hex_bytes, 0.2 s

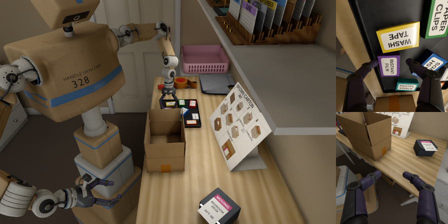R -215 704 466, 70 51 50, 58 0 -81, 50, tips 0 -33 146, 0 33 146. L -11 831 1178, -1 99 -15, 100 0 -8, 65, tips 0 41 146, 0 -41 147. Base. Camera 872, -1 60 80, 100 2 0

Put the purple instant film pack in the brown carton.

8008008008008008009BA8008008008008008008107FC87880A7FE80E7B1800800800800800800800800800
